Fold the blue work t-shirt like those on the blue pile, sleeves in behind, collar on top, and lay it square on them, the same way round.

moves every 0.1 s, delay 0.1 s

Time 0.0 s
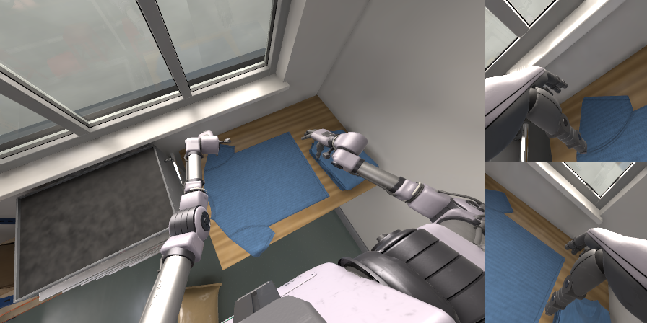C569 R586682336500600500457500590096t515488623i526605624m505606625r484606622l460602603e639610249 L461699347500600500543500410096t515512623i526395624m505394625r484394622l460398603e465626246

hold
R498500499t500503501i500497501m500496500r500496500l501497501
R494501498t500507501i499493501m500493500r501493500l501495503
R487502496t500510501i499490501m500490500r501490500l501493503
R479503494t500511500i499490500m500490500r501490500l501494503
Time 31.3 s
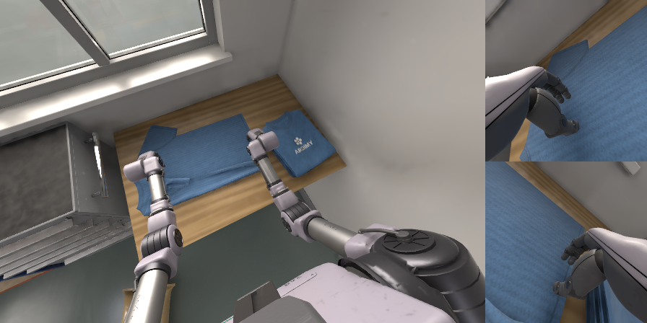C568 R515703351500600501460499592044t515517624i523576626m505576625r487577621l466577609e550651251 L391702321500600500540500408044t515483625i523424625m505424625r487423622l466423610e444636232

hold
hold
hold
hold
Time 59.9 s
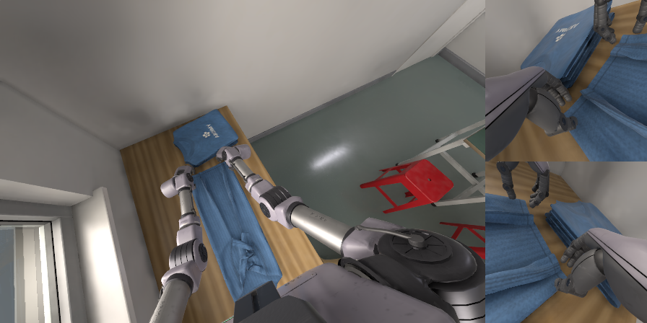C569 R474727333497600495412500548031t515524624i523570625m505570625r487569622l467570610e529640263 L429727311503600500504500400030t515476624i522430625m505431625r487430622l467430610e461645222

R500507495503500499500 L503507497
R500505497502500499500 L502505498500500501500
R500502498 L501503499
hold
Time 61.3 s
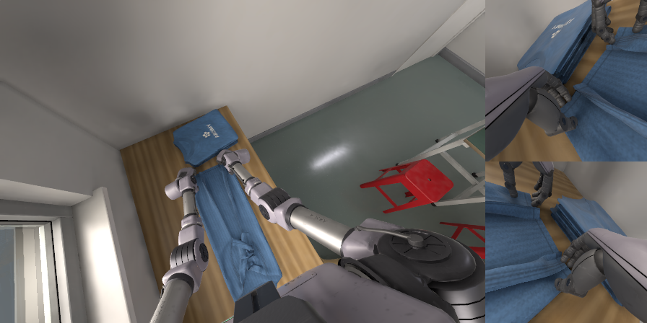C569 R475732331499600498412500548031t515524624i523570625m505570625r487569622l467570610e529641262 L430732309501600500504500400030t515476624i523430625m505431625r487430622l467430610e462645222

hold
L501503499
R501503499
Rt499500500 L500503498l500501500
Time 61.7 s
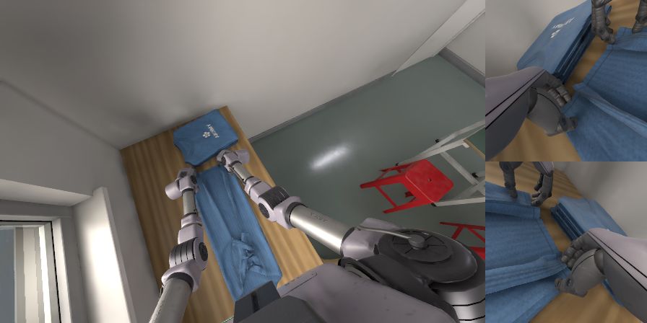C569 R474732331499600498412499548030t515524624i522569625m505570625r487569622l467570610e529640263 L430732310501600501504501400030t515476624i522431625m505431625r487430622l467430610e461645223

Lt500495500i500501500m500501500r500504500l501504500
Ri500501501 Lt501491498i500504499m500503499r501506500l501505500
Lt501488498i500505499l501505500
Ri500502501 L501503498t500493499r500503500
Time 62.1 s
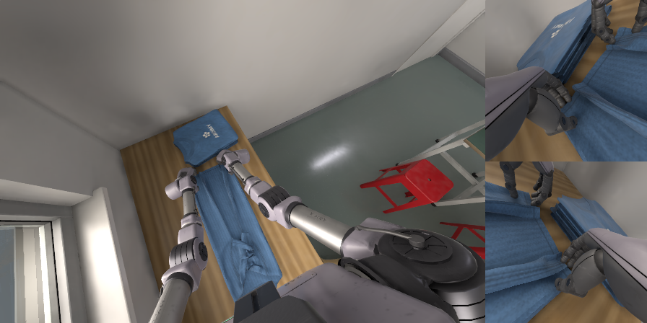C568 R474732331498600498412499548030t515524624i522568625m505570625r487569622l467570610e528640263 L430732310501600501504501400026t515474624i522433625m505432625r488434622l468433610e461645223

Rt500501500 Lt500499500i500501500m500501500r500502500l500502500
Lr500502500l500502500
Lt500503501i500500501r500502500
Ri500501500r500499500 Lt500503501i500499501
R502503498t500503500i500496500m500496500r500496500l501496500 L501503497t500493499i500504500m500503500l500501500
R503503497t500504500i500495500m500495500r501494500l501495500 Lt502479493i499511497m500507499r500501500l500501500
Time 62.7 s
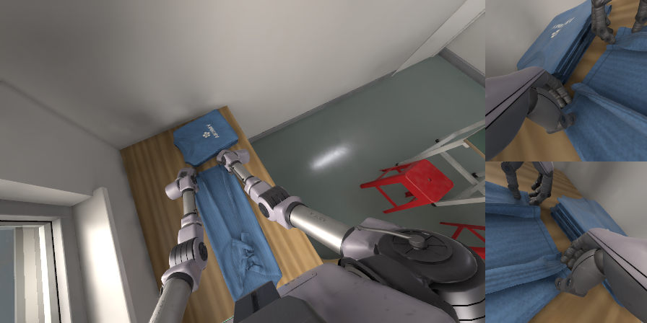C568 R474732331498600498412499548029t515525624i522568625m505570625r487569622l467570610e529640263 L430732310501600501504501400019t516469623i522436625m505434624r488439622l469437610e461645223

R504503497t500504500m500495500r500494500l501495500 L501504496t503468486i499518494m500511497r500502500l500502500
R505503496t500504500i499494500m500495500r501494500l501494500 L501504495t503474487i499516494m500510497r500503500l501503500
R505503496t500504500i499494500m500495500r501494500l501494500 Lt502484492i499512496m500508498r500504500l501504500
R505504496t500504500i499493500m500495500r501494500l501494500 L501503495i499514495r500504500
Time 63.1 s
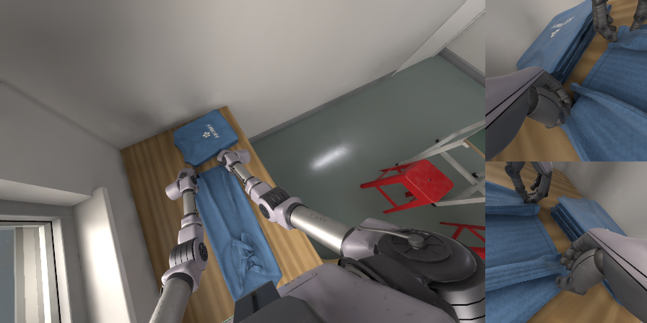C568 R475732331498600499412499548021t515528624i522564626m505564625r488562622l468564610e529641262 L430733309501600501504501400000t516449617i521444623m505443622r488440622l469439610e462645223

R505504496t500504500i499492499m500495500r501494500l501494500 L501503495t503485492i499515494m500506498r500504500l501503500
R506504496t500505500i499492499m500495500r501494500l501494500 L501504494t504483491i499516494m500507498r500504500l501504500
R506504495t500505500i499492499m500495500r501494500l501494500
R506504495t500505500i500498499m500494500r501494499l501493499 L501504494i499517493m500507497
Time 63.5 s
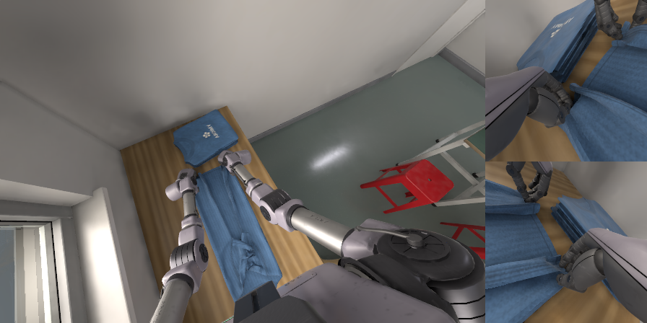C568 R476732331498600499413499548010t515533624i521558626m505558626r489554622l470556610e530642261 L430733309501600501504501400000t515449618i521444624m505445623r489445622l470444610e462646222

Rt500506500m500494500r501494499l501494499 L501505494499500501500t504481490i499517493m500508497r500502500l500502500
Rt500506499m500494499
Rt499507500m500493499 L501504495499500500500t504481489i499518492r500502500
Rt499507500m500493499 Lt504480488m500508496l500502500
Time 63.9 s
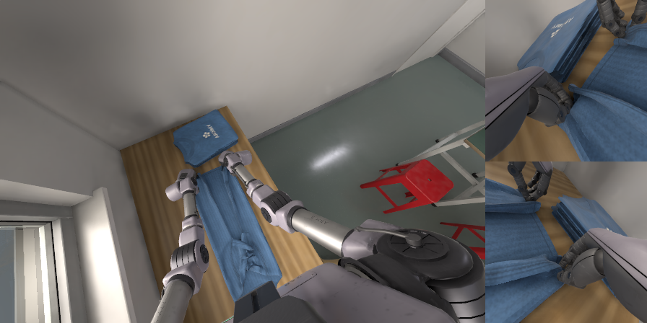C568 R477732330498600499412499548003t516537625i521557626m505553627r489548622l471549609e531643260 L430733308500600501504501400000t515449619i521445624m505446624r489448622l471447610e462646221

Rt500512496i499494498m500495497 Lm500509496r500502499
Rt502528488i499485495m500489494
Rt505540479i498478491m500485492
Rt505541478i498478491m500484492
